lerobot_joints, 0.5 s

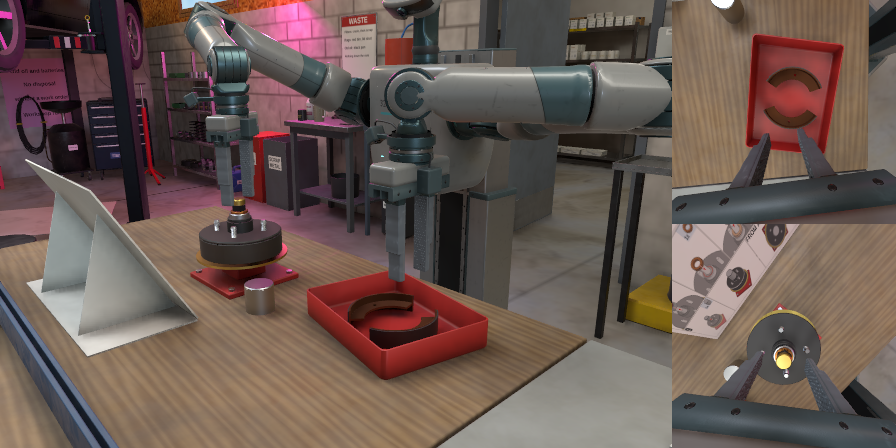R joints 120 19 -113 105 -65 72 133, 549 -43 183, 0 0 -100, -83 -55 0, 75. L joints 108 70 -102 120 -83 91 -35, 489 400 137, 0 0 -100, -99 -10 0, 47. Torso joints 643. Camera 1043 963 437, -57 -77 -28, -80 60 -2
{"right_j1.pos": 119.8, "right_j2.pos": 19.1, "right_j3.pos": -113.2, "right_j4.pos": 104.8, "right_j5.pos": -65.2, "right_j6.pos": 72.3, "right_j7.pos": 132.5, "right_grip.pos": 58, "left_j1.pos": 107.7, "left_j2.pos": 70.0, "left_j3.pos": -101.7, "left_j4.pos": 119.6, "left_j5.pos": -82.5, "left_j6.pos": 91.2, "left_j7.pos": -35.1, "left_grip.pos": 37, "t1.pos": 643.2}

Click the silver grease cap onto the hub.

{"right_j1.pos": 120.6, "right_j2.pos": 19.0, "right_j3.pos": -112.2, "right_j4.pos": 104.0, "right_j5.pos": -63.9, "right_j6.pos": 73.8, "right_j7.pos": 131.0, "right_grip.pos": 58, "left_j1.pos": 107.7, "left_j2.pos": 70.0, "left_j3.pos": -101.7, "left_j4.pos": 119.6, "left_j5.pos": -82.5, "left_j6.pos": 91.2, "left_j7.pos": -35.1, "left_grip.pos": 37, "t1.pos": 643.1}
